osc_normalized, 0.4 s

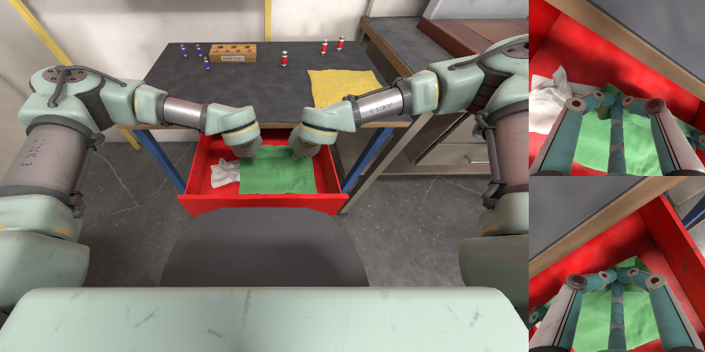R 530 -121 728, 52 0 -86, -74 -50 -45, 3, tips 0 -9 144, 7 5 143, -8 6 143. L 529 46 726, 51 0 -86, 75 -50 44, 0, tips 0 7 144, 10 -6 144, -5 -3 143. Base. Head 0 55. Camera 106 -9 1186, 56 1 -83, 0 -100 -1

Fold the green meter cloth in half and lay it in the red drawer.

[0.007, 0.000, -0.013, 0.000, -0.015, 0.000, 1.00, 0.000, 0.000, 0.000, 0.000, 0.000, 0.000, 0.000, 0.000, 0.000, 0.007, -0.001, -0.005, 0.000, -0.013, 0.000, 1.00, 0.000, 0.000, 0.000, 0.000, 0.000, 0.000, 0.000, 0.000, 0.000, 0.000, 0.000, 0.000, 0.000, 0.000]
